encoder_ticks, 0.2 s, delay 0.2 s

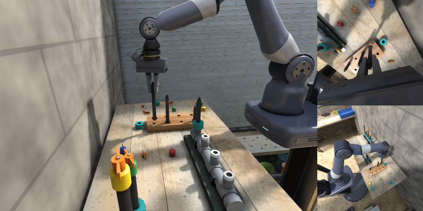R joints 3 42 65 0 72 110, 594 -32 184, 0 0 -100, 92 -39 0, 14. Torso joints 514. Base. Camera 628 636 401, -7 -92 -39, -99 10 -4
2087,2529,2792,2047,2872,3296,14,514,0,0,2048

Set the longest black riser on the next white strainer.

1990,2415,2872,2047,2907,3392,8,514,0,0,2048
